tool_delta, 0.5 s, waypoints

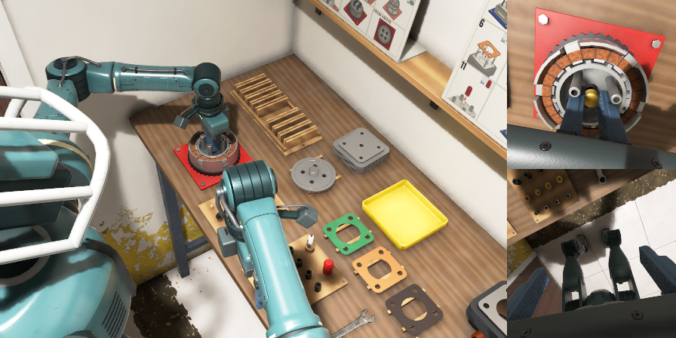R -9 759 454, 0 100 0, 32 0 -95, 110. L -108 990 955, 0 100 2, -49 -2 87, 17. Base. Camera 1047, 0 75 66, 100 0 0

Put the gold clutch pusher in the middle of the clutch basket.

R500500499 L500500506500501499484 B501500500
